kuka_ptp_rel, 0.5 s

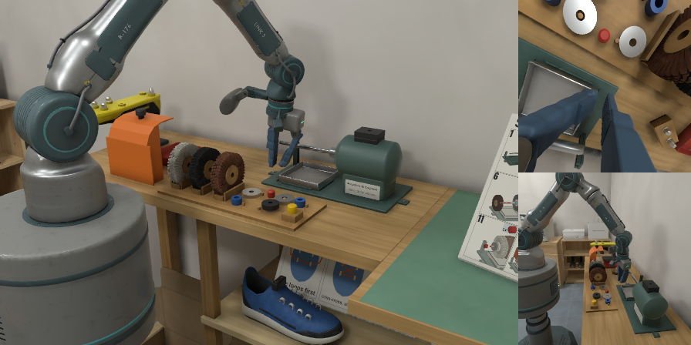R joints 12 39 102 13 40 -41, 578 -76 56, 2 15 -99, -32 94 14, 14. Torso joints 161. Base. Camera -480 -954 569, 70 62 -37, 65 -76 -3

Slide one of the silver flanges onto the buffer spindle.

PTP_REL {A1 6.87, A2 -1.30, A3 4.74, A4 15.86, A5 6.16, A6 -49.20}
GRIP(58.8)
